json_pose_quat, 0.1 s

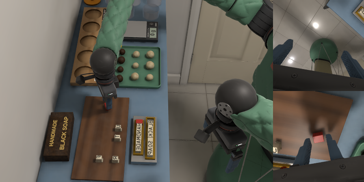R 776 -180 43, 0 0 -100, 0 -100 0, 34. L 595 241 250, 0 0 -100, 0 -100 0, 110. Camera 974 611 1038, -24 -61 -76, -93 36 1
{"right": {"position": [0.776, -0.180, 0.043], "rotation": [0.001, -1.000, -0.002, 0.002], "gripper": 0.034}, "left": {"position": [0.595, 0.241, 0.250], "rotation": [0.000, -1.000, 0.000, 0.001], "gripper": 0.110}}

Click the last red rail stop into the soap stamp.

{"right": {"position": [0.776, -0.180, 0.032], "rotation": [0.000, -1.000, -0.005, 0.002]}}
